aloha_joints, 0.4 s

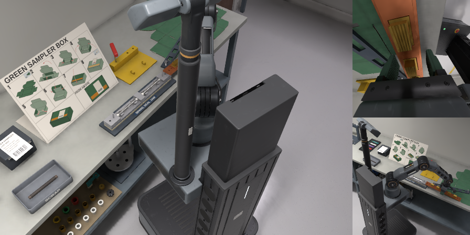R joints 36 49 86 5 51 -148, 476 -282 31, -5 12 -99, -95 -32 1, 64. Torso joints 490. Base. Camera -544 569 1168, 50 -38 -77, -59 -81 2
[0.621, 0.859, 1.503, 0.088, 0.888, -2.579, 0.68, 0.490, 0.000, 0.000, 0.000]

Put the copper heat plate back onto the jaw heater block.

[0.621, 0.858, 1.503, 0.088, 0.890, -2.579, 0.25, 0.490, 0.000, 0.000, 0.000]
